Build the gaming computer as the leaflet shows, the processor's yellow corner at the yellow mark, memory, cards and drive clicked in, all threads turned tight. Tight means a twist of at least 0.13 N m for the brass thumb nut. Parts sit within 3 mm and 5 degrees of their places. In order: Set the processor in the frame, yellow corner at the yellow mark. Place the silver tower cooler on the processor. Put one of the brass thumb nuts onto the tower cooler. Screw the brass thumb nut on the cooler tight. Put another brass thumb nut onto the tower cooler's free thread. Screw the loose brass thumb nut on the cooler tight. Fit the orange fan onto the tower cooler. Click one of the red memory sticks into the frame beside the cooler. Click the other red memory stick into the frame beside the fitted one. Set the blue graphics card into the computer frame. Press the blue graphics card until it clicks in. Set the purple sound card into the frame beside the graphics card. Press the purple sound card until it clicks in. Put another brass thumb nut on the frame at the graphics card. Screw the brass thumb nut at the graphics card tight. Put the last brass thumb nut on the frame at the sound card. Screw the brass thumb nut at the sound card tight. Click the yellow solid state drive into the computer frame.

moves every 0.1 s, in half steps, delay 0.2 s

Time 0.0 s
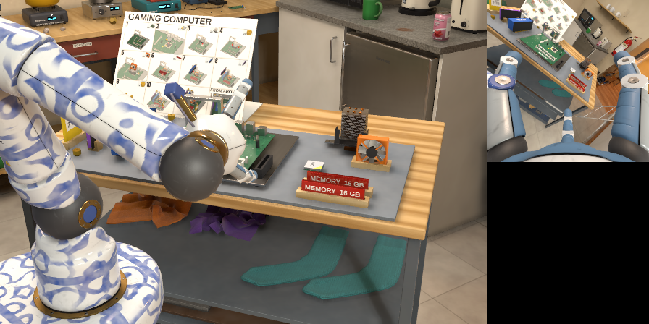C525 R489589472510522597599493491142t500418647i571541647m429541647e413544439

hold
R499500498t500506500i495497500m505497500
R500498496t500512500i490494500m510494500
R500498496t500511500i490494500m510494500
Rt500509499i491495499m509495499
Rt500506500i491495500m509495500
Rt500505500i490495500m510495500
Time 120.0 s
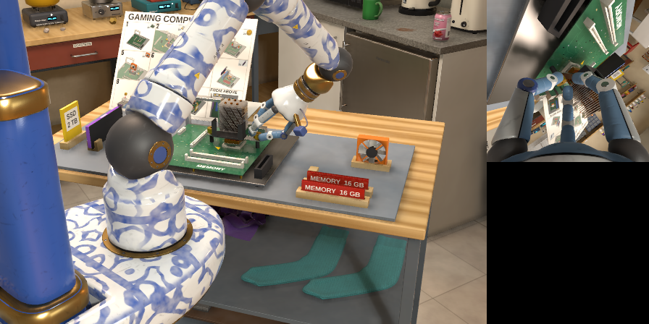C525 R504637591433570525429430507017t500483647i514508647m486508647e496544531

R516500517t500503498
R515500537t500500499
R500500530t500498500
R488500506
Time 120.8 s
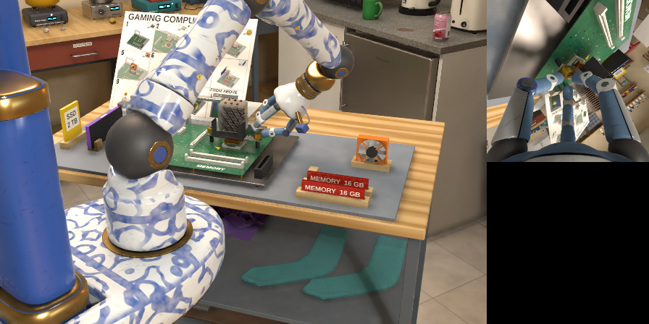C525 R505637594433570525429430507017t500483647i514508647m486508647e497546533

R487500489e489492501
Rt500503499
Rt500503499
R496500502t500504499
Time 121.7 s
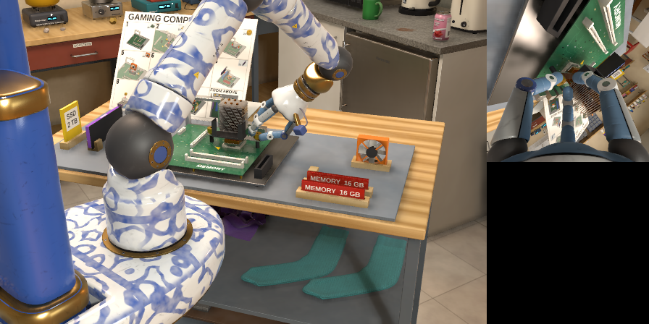C525 R504637590434571524429430511021t500481647i516509647m484509646e496544532

R504496516435536500500t500499501
R500496518436538499500
R500498518440538498500
R501500515445532495500
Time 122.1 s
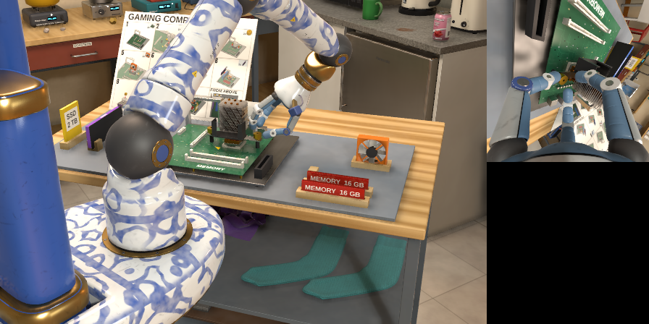C525 R506635592436576507439443555028t500478647i519511647m481511647e492549540

R501500511459524494500
R501500506476516497500
R501498502490508498500
R501500502497502499500
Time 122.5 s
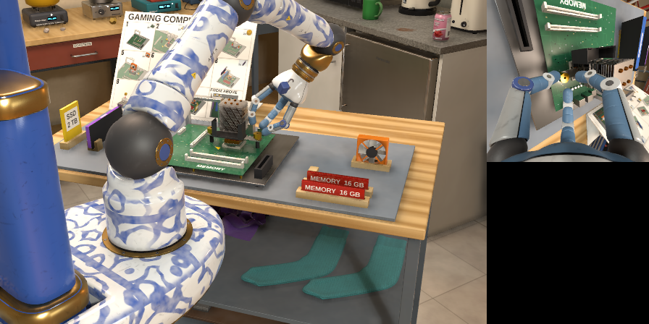C525 R506635594438579493452470582028t500478647i519511647m481511647e491554546

hold
R500500500
R499500498500498500500
R495508498500492500500
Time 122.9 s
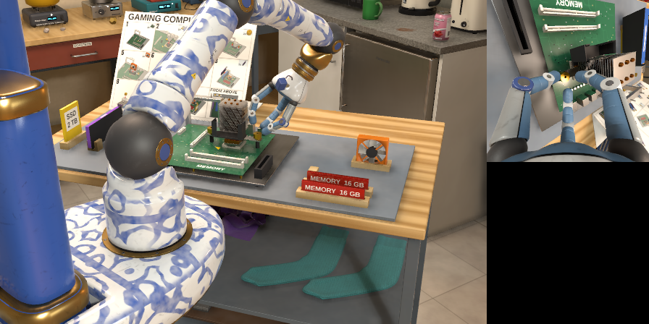C525 R506635594439579492454472584028t500478647i519511647m481511647e491555546

R491520500500484500500
R487524500500480500500
R486520498500482500500
R492512497
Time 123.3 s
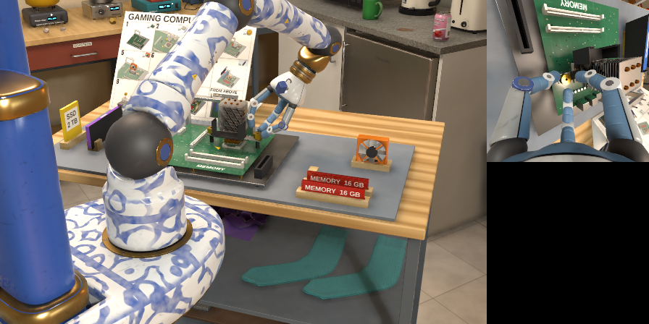C525 R504638594440579486446472579028t500478647i519511647m481511647e490557548

R497504499
hold
hold
R499500498t500506500i495497500m504497500
hold
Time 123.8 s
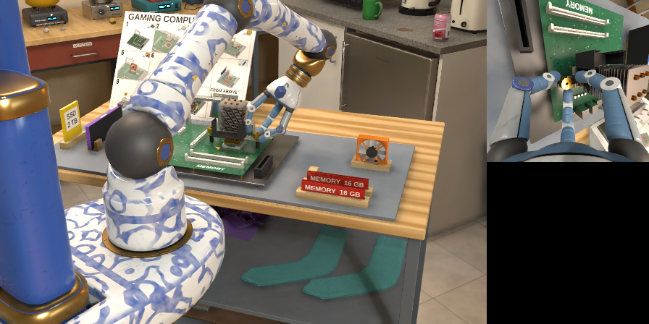C525 R503640594440579484442472577028t500478647i519511647m481511647e490558549

Rt500506500i495497500m504497500
Rt500501500i495497500m502499500
Rt500500499i495497500m500500499
Ri495497500
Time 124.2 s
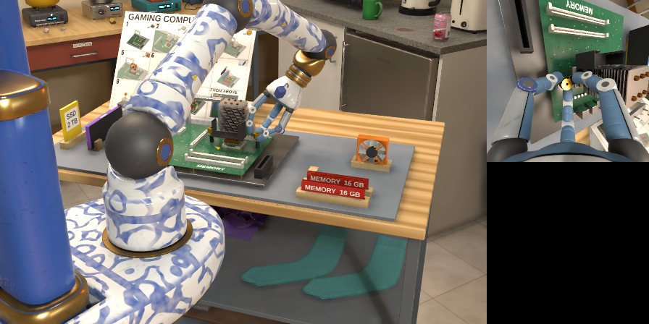C525 R503640593441579484442472577019t500482648i513508647m484509647e490558549

R500502500
Rt500508497i493496496m508495497
Rt500512495i488493492m513492494
Rt500513494i486491490m514492493
Rt500513494i485490489m515491492
Rt500515493i483489488m516490490
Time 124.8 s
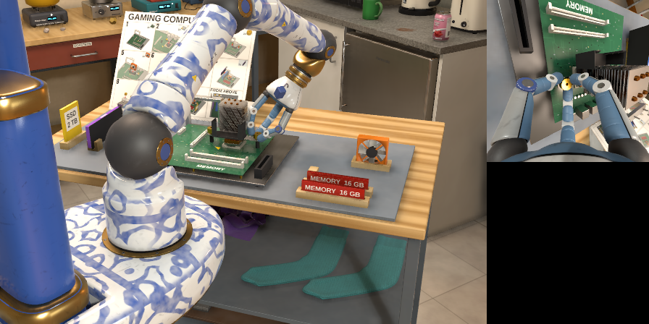C525 R503640593440579484442472577014t500483646i509506646m486509646e490558549

Rt500516492i482489488m518489489
Ri485491491
R500504500500502500500t500514493i490494494m516489490
R499504498500516500500e494490497
R499504498500530500500
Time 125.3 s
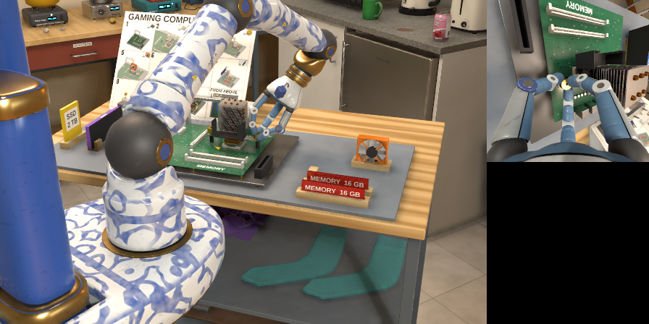C525 R503640593440579484443472577011t500484646i506504644m486509646e490558549

R498504496502538499500t500511495i494496497m511490493
R498504496502540499500t500507497i498499500m506491496
R496504497499540498500
R496504497499540498500
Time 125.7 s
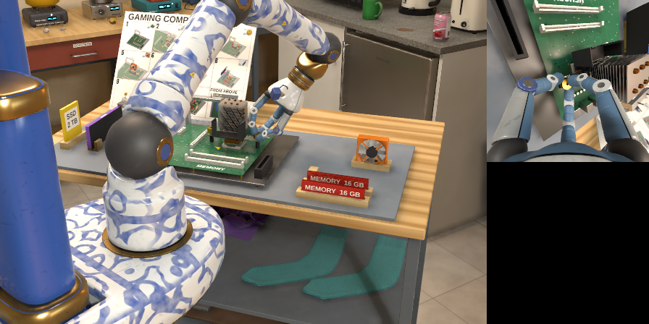C525 R504640593438579500464471589012t500484646i508503644m487510646e489552545

R496506497500540500500t500508497i497501500m506489495
R496506497500540500500t500509496i496502500m507487494
R499506498500540500500t500510496i495502500m508486493
R497506499499540498500t500510495i494502500m509485492e480474483
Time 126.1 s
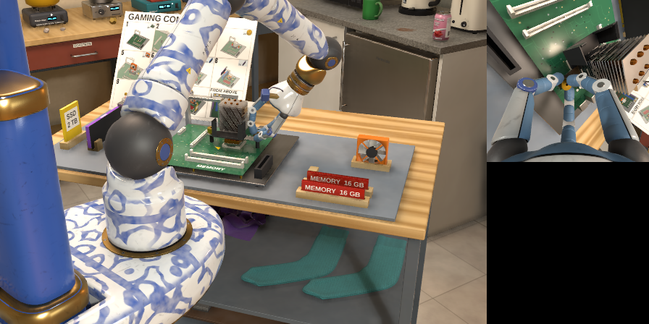C525 R503639593440579517490472595011t500484646i508502644m487511646e487546541

R497506499499542498500t500511495i493502499m510484491
R497506499499542498500t500512494i492501498m511482490
R497506499500540500500
R497508499498538501500t500514493i491501497m512480488
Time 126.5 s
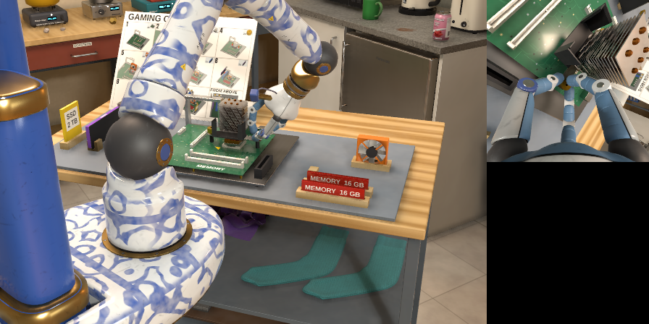C525 R503639593448579533518472594011t500484646i507502644m487510646e483540536

R497508499498524501500i490501497m513479487
R497506499499510498500t500515492m514478486
R500506500t500516492i489501497
Rt500517491i488501496m515477484
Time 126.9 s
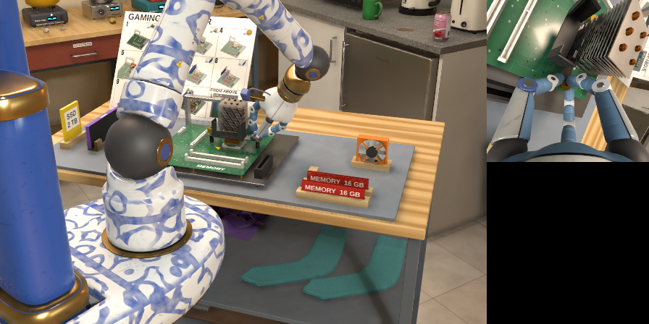C525 R503639593454578542534472590010t500485646i507502643m487510646e481536533

Rt500513494i492499498m515485489
R502502499498500501500t500504498i497500499m504494497
R502498499499500503500t500499500i501500500m499500500
Rt500499500i501501500m498500500
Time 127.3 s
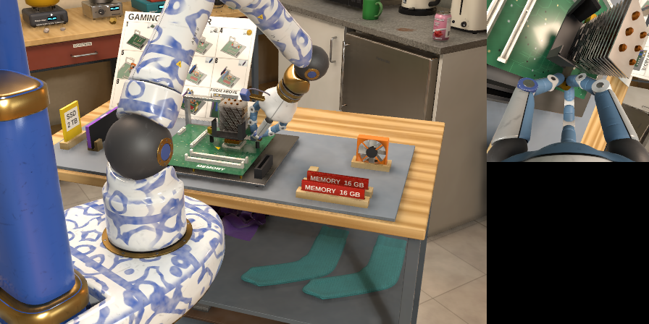C525 R503639593454579542534472590011t500485646i507502644m487511646e481536533

Rt500499500i502501500m498500500
Rt500498500i502502500m498500500
Rt500496500i506504501m496501500
Rt500496500i508506502m496500500
R502500499500496500500i508506502
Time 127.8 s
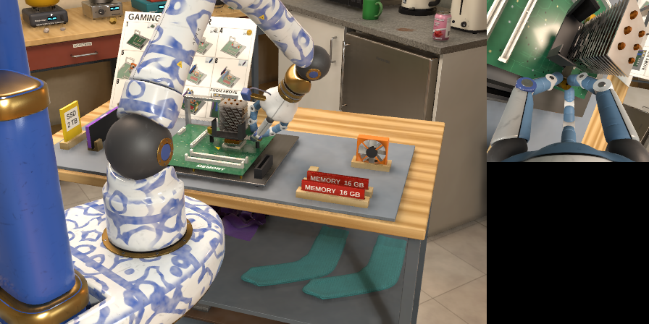C525 R504639593454578542534473590016t500481647i509503644m484512647e481537533

R503500501499480498500m499499500
R502500504499460498500i503503501
R502500504499446498500m500499500
R502500504499438498500i501501501e520544539
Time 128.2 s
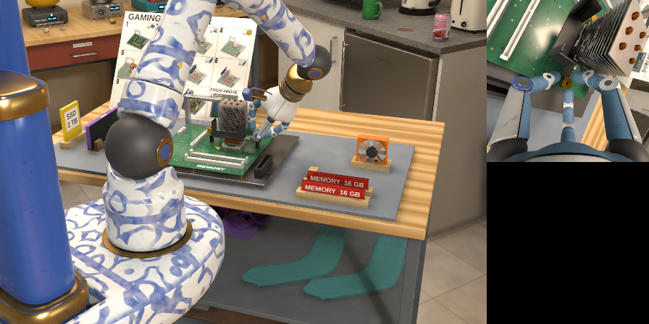C525 R504639593450579537525473593027t500478647i517510646m481512647e483539535

R502500504500436500500
R500502504500434500500
R498502505500436500500i502500500
R498502505500438500500
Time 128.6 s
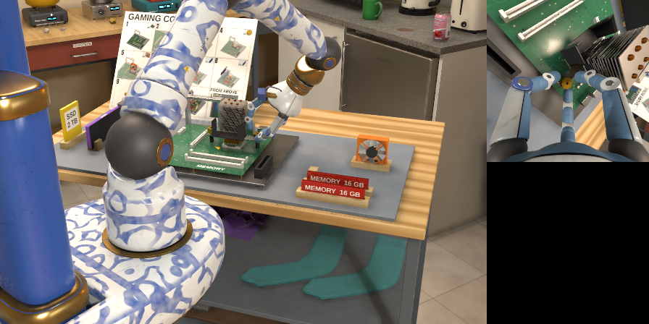C525 R504639593440579512482472594027t500478647i518511646m481511646e488549543

R497502504499450503500
R499502503499464503500i501501500
R498502501500482500500
hold
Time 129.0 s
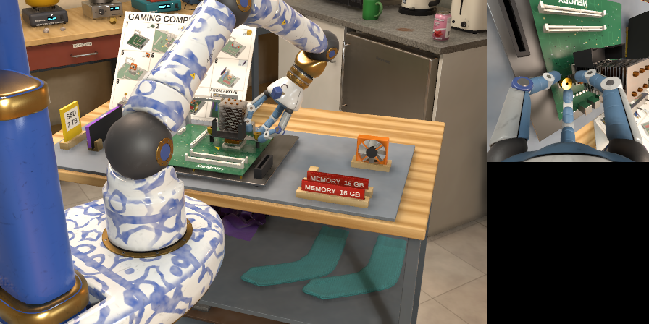C525 R503640593440579487446472579028t500478647i519511646m481511646e490557549

R499500498500500500500i499500500
R500500500
hold
Rt500503500i498499500m503498500
